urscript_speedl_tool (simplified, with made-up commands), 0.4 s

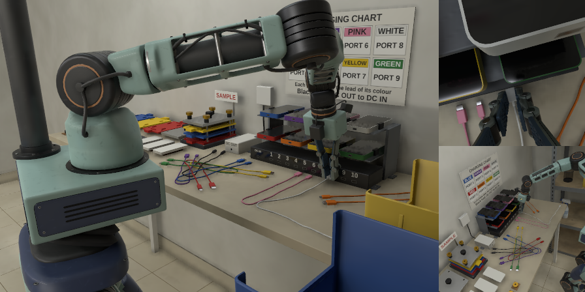R 300 382 1003, 19 97 18, 70 0 -72, 15. Base. Camera 417, -1 28 96, 100 3 0

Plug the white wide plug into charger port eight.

speedl(in_tool([-0.001, 0.000, 0.000, 0.00, 0.00, 0.02]), a=5)
rq_move(200)
set_base([0.000, 0.000, 0.000])
